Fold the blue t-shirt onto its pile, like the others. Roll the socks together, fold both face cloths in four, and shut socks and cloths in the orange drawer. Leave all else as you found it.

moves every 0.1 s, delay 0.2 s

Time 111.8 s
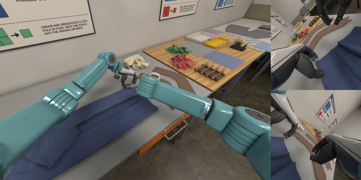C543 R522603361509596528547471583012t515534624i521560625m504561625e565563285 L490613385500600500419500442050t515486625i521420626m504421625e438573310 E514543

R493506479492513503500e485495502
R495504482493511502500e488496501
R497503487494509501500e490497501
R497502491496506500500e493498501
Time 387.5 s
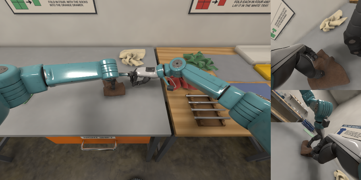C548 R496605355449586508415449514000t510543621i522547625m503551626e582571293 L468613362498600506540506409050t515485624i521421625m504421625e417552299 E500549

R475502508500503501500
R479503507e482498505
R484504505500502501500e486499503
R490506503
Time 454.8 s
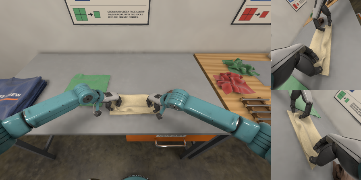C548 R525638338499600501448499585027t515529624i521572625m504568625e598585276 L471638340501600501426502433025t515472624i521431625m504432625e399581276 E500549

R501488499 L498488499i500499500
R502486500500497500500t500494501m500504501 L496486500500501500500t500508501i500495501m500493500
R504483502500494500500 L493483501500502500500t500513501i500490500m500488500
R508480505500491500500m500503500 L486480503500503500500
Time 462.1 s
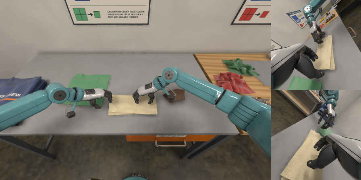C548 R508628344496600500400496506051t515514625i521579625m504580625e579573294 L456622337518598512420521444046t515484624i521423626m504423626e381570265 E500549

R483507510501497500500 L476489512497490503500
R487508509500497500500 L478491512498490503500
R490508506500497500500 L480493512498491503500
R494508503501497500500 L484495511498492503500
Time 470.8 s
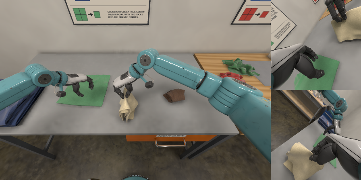C548 R486607336500600500400500499003t516532624i522550625m505551626e569564301 L436614350504600506443507418046t515484624i521423626m504423626e380565267 E500549

R500500501
hold
hold
hold
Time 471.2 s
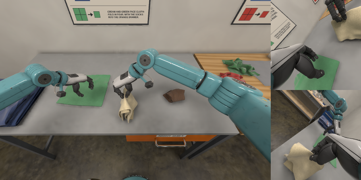C548 R486607337500600499400500499003t516532624i522550625m505551626e569564301 L436614350504600506443507418046t515484624i521423626m504423626e380565267 E500549

hold
hold
hold
hold
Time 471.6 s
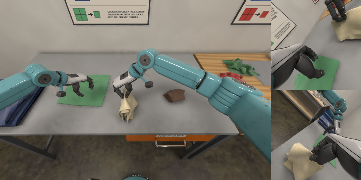C548 R486607337500600499400500499003t516532624i522550625m505551626e569564301 L436614350504600506443507418046t515484624i521423626m504423626e380565267 E500549

R500496500
R500492500
R500487500
R500485500
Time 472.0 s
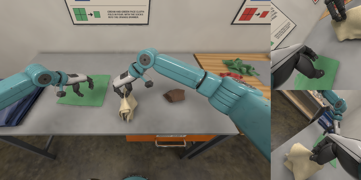C548 R486606337500600500400500499003t516532624i522550625m505551626e569563301 L436614350504600506443507418046t515484624i521423626m504423626e380565267 E500549

R500483500
R500483500
R500487500e502490503
R500491500
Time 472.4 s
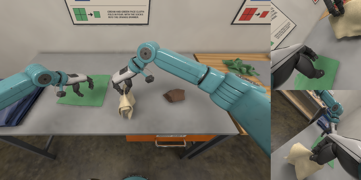C548 R486599337500600500400500499003t516532624i522550625m505551626e569560302 L436614350504600506443507418046t515484624i521423626m504423626e380565267 E500549

R500495500
hold
hold
hold
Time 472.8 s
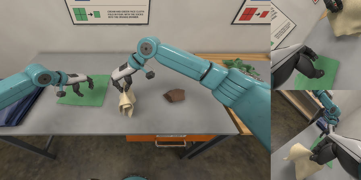C548 R486596337500600500400500499003t516532624i522550625m505551626e570558303 L436614349504600506443507418046t515484624i521423626m504423626e380565267 E500549

hold
hold
hold
hold
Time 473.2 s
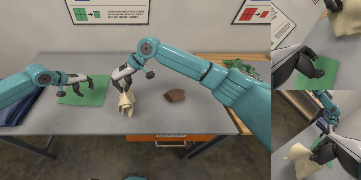C548 R486596336500600499400500499003t516532624i522550625m505551626e570558303 L436614350504600506443507418046t515484624i521423626m504423626e380565267 E500549

hold
hold
hold
hold
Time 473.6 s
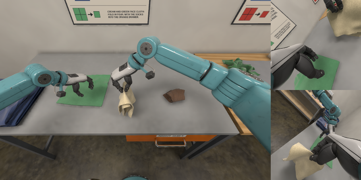C548 R486596336500600499400500499003t516532624i522550625m505551626e570558303 L436614349504600506443507418046t515484624i521423626m504423626e380565267 E500549

hold
hold
R496500500
R492500500
R487500499
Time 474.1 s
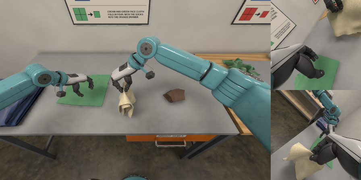C548 R486596336500600499400500499003t516532624i522550625m505551626e570558303 L436614349504600506443507418046t515484624i521423626m504423626e380565267 E500549

R484500499
R482500499501500500500
R483500500
R486500500
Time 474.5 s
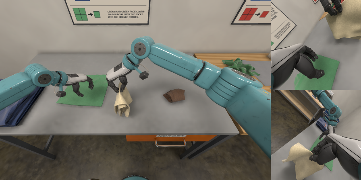C548 R479596336500600500400500499003t516532624i522550625m505551626e564557303 L436614349504600506443507418046t515484624i521423626m504423626e380565267 E500549

R491500499
R495500499
hold
hold
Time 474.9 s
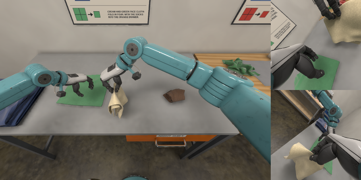C548 R475597336500600500400500499003t516532624i522550625m505551626e560557304 L436614350504600506443507418046t515484624i521423626m504423626e380565267 E500549

hold
hold
hold
hold
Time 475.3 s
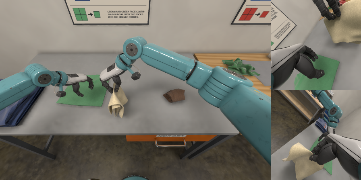C548 R474596336500600500400500499003t516532624i522550625m505551626e560557304 L436614349504600506443507418046t515484624i521423626m504423626e380565267 E500549

R505503500
R511507500500500502500
R517511500500500503500
R520513499500500504500
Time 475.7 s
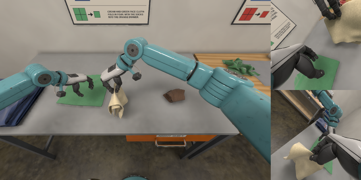C548 R476597336500600500400500500003t516532624i522550625m505551626e561557303 L436614350504600506443507418046t515484624i521423626m504423626e380565267 E500549

R521515499500500505500
R521515499499500506500
R521515499499500506500
R522516499500500506500
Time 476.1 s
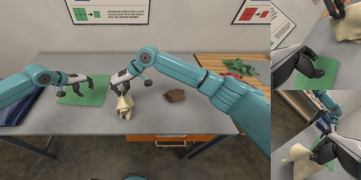C548 R485604336492600500400492500003t516532624i522550626m505551626e572565300 L436614349504600506443507418046t515484624i521423626m504423626e380565267 E500549

R523514500500500506500
R523512500500500506500
R524511500500500507500
R525512500500500508500e523510485
